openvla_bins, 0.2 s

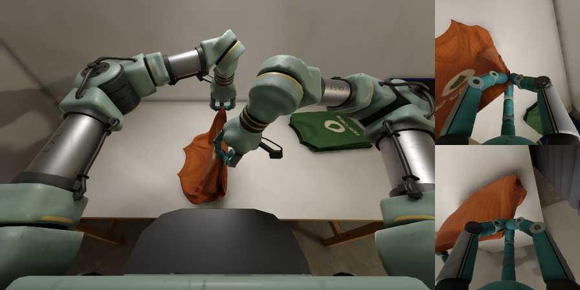R 23 33 429, -33 54 78, -81 26 -52, 0, tips 0 -10 144, 6 2 142, -4 7 142. L 18 -153 595, -1 33 94, -2 -94 33, 3, tips 0 10 144, 9 -4 143, -9 -2 143. Base. Head 0 48. Camera 1373, 0 -67 -75

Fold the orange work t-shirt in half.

138 137 137 128 128 128 18 128 128 128 128 128 128 128 128 128 138 136 137 129 129 127 14 128 128 128 128 128 128 128 128 128 128 128 128 128 128
